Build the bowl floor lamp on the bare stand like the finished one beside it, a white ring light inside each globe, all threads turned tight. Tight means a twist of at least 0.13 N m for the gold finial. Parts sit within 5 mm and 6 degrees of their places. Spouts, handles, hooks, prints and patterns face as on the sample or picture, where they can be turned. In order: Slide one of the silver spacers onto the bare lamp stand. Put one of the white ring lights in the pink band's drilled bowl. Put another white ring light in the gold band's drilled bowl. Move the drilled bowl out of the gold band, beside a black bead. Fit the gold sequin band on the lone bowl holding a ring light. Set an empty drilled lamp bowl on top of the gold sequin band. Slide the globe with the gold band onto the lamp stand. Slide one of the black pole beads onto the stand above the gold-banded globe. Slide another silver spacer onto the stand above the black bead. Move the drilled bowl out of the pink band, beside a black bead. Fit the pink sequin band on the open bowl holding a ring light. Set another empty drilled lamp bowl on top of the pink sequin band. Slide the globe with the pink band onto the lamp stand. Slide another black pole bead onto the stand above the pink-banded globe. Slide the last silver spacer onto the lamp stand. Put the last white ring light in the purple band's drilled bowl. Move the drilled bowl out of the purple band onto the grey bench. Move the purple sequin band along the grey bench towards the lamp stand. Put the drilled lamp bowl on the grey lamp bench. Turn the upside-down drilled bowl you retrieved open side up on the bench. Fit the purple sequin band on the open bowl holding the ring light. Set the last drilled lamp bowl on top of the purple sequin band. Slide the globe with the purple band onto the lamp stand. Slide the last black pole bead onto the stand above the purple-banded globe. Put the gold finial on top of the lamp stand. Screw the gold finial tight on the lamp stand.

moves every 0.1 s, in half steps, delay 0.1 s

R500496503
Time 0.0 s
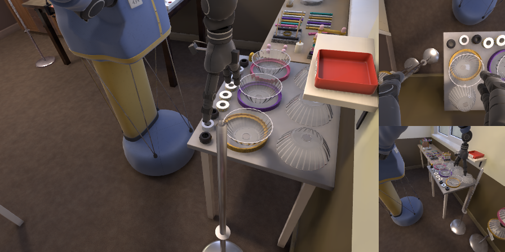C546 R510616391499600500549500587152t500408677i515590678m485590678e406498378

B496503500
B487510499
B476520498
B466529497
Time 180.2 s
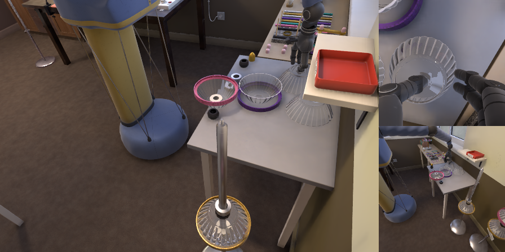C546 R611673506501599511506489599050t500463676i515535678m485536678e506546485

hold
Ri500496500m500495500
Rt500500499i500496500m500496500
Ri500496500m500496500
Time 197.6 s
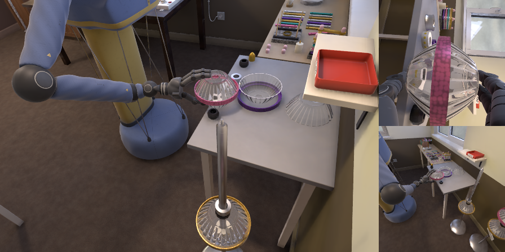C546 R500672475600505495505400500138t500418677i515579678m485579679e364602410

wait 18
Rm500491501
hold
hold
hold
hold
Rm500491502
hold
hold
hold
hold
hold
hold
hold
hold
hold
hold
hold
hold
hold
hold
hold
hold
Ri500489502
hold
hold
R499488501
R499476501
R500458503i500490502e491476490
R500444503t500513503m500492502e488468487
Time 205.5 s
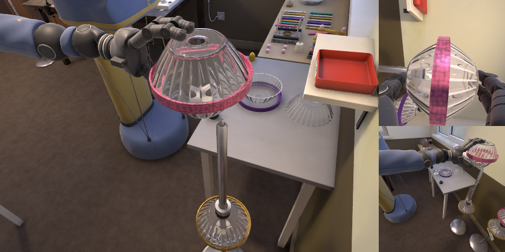C546 R490569357587506452505400497138t500418677i515578678m485578679e307542414

R513498497
hold
hold
hold
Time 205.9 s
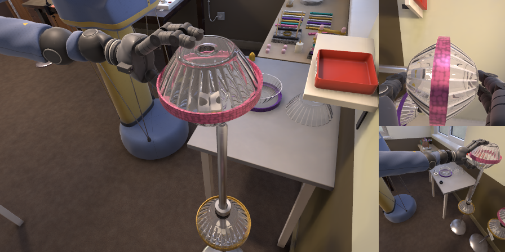C546 R493570354587506451505400497138t500418677i515578678m485578679e310543412

hold
R501496501
hold
hold
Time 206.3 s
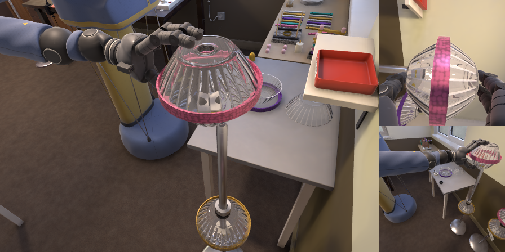C546 R493570354587506451505400497138t500418677i515578678m485578679e310544412

hold
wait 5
R509500498499500499500
R517506493
R528516489
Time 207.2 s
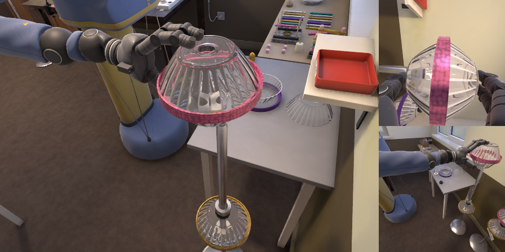C546 R493570353587506451505400497138t500418677i515578678m485578679e311544412

R528522489
R517524493
R504522502
R498518504
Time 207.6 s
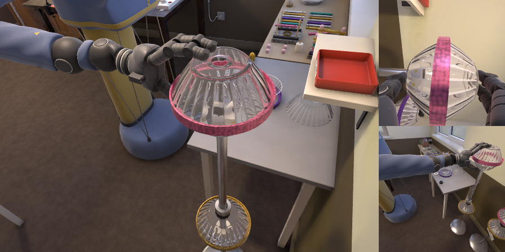C546 R499575350587505451504400497138t500418677i515578678m485578679e317546409

R498516504
R500518503
R500522503
R500528503499500499500
